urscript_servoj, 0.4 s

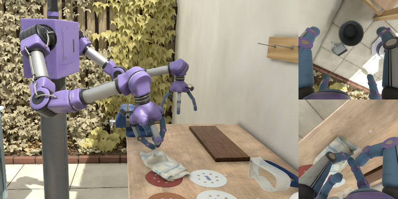R joints 25 39 84 85 -118 15, 641 -514 929, 26 10 -96, 89 36 28, 0, tips 0 -9 178, 34 0 133, 0 10 178, -34 0 132. L joints 49 0 55 47 -131 137, 737 258 892, 0 0 -100, 0 -100 0, 195, tips 0 110 179, 110 0 179, 0 -110 179, -110 0 179. Camera 717 -1598 1354, -9 97 -22, 99 10 3
servoj([0.4431, 0.6852, 1.4638, 1.4758, -2.0637, 0.2670]) # right
rq_move(255) # right
set_thumb([0.000, -0.009, 0.178]) # right
set_index([0.034, 0.000, 0.133]) # right
set_middle([0.000, 0.010, 0.178]) # right
set_ring([-0.034, 0.000, 0.132]) # right
servoj([0.8510, 0.0001, 0.9625, 0.8280, -2.2818, 2.3991]) # left
rq_move(0) # left
set_thumb([0.000, 0.110, 0.179]) # left
set_index([0.110, 0.000, 0.179]) # left
set_middle([0.000, -0.110, 0.179]) # left
set_ring([-0.110, 0.000, 0.179]) # left

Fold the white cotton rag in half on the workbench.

servoj([0.4568, 0.6931, 1.4679, 1.5107, -2.1218, 0.2993]) # right
set_thumb([0.000, -0.007, 0.177]) # right
set_middle([0.000, 0.003, 0.174]) # right
set_ring([-0.035, 0.000, 0.132]) # right
